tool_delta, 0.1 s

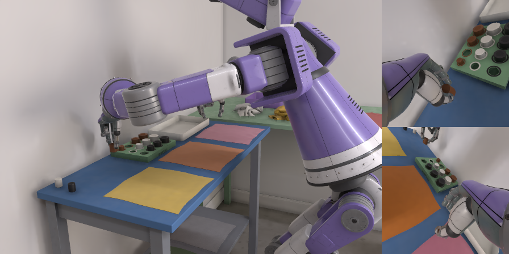R 79 361 1449, 0 100 0, -100 0 -5, 50, tips 15 14 124, 23 79 125, 6 79 125, -10 40 66. L -281 398 1205, 0 100 0, 51 0 -86, 20, tips 15 -27 124, 24 -60 126, 6 -65 125, -10 -42 56. Base. Camera 484, -1 27 96, 100 2 0

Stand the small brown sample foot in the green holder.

R500500500500500500501t500500500i500500500r500500500 L529466500500500501485t501490498i499506498m500504498r500500500 B500500500
